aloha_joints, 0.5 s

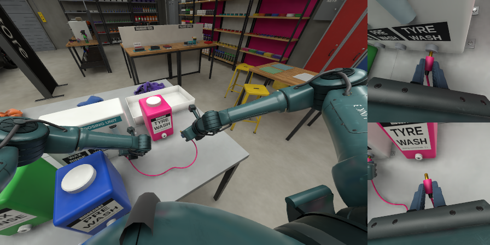R joints 98 45 -123 115 -137 40 68, 502 -132 145, 54 30 -79, 47 -88 0, 17. L joints 85 11 -128 82 -126 82 94, 535 172 51, 43 55 -71, 23 -83 -50, 17. Torso joints 471. Base. Head -15 42. Camera 110 -21 586, 72 -19 -67, -25 -97 0
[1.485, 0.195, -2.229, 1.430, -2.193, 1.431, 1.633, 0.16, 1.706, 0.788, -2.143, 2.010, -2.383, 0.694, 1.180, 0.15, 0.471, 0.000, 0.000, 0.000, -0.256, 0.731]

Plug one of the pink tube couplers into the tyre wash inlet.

[1.481, 0.192, -2.226, 1.393, -2.190, 1.412, 1.605, 0.00, 1.706, 0.786, -2.143, 2.007, -2.380, 0.692, 1.179, 0.00, 0.471, 0.000, 0.000, 0.000, -0.256, 0.731]
